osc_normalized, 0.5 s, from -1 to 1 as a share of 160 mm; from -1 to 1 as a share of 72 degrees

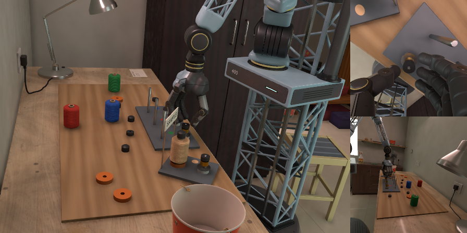R 475 70 97, 0 0 -100, 40 -92 0, 30, tips 0 -28 176, 30 26 178, 0 26 178, -30 25 178. Camera 1171 1009 623, -52 -75 -41, -85 52 11

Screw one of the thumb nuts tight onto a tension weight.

[0.003, 0.004, 0.003, -0.004, -0.004, 0.784, 0.61, 0.000, 0.000, 0.000, 0.000, 0.000, 0.000, 0.000, 0.000, 0.000, 0.000, 0.000, 0.000]
